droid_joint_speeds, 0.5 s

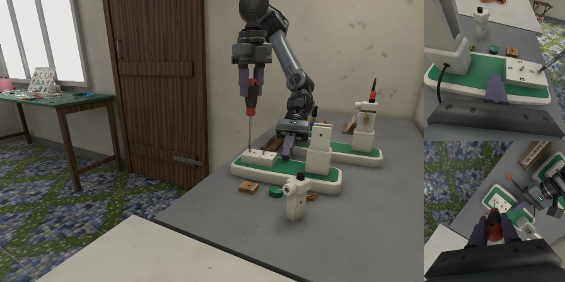R joints 96 -7 -127 113 -52 -8 -117, 278 19 1037, 0 0 -100, 62 79 0, 32. L joints 33 34 -86 68 -22 24 -160, 376 61 852, 3 -83 -56, -100 -3 -1, 0. Torso joints 641. Base. Camera 530 -627 1127, -48 82 -32, 87 50 -2

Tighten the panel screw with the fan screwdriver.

[-0.09, 0.04, 0.04, -0.04, -0.07, -0.04, 0.43, 0.76, 0.00, 0.00, 0.00, 0.00, 0.00, 0.00, 0.00, 1.00, 0.000, 0.000, 0.000, 0.000]
